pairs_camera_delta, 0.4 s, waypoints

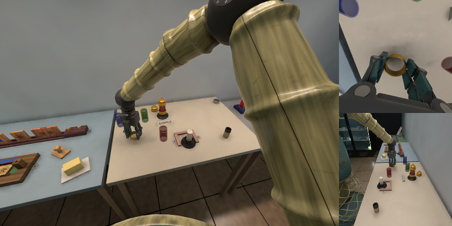R -197 116 701, -1 79 61, 98 13 -15, 49. Base. Camera 570, 0 -79 -61

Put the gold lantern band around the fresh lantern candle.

position x=+126 y=-71 z=-66 rotation rx=+0.1 ry=+0.2 rz=-0.2 grip=-7 | base forward=+0 left=+0 turn_left=+0.0
